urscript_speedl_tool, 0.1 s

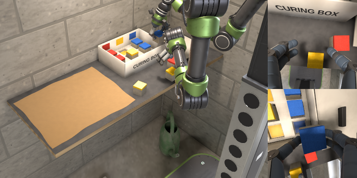R 150 868 1555, 7 94 32, 76 -26 60, 45, tips 0 -31 144, 12 31 146, -12 32 146. L 179 917 1385, -29 90 31, 73 0 68, 64, tips 0 42 146, 12 -40 146, -12 -40 146. Base. Camera 1025, 1 63 78, 100 -1 0

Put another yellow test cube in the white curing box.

speedl(in_tool([0.034, -0.038, -0.004, 0.00, 0.00, 0.00]), a=5) # right
rq_move(194) # right
set_thumb([0.000, 0.000, 0.000]) # right
set_index([0.000, 0.000, 0.000]) # right
set_middle([0.000, 0.000, 0.000]) # right
speedl(in_tool([-0.084, 0.031, -0.008, 0.00, 0.00, 0.00]), a=5) # left
rq_move(125) # left
set_thumb([0.000, 0.000, 0.000]) # left
set_index([0.000, 0.000, 0.000]) # left
set_middle([0.000, 0.000, 0.000]) # left
set_base([0.000, 0.000, 0.00])
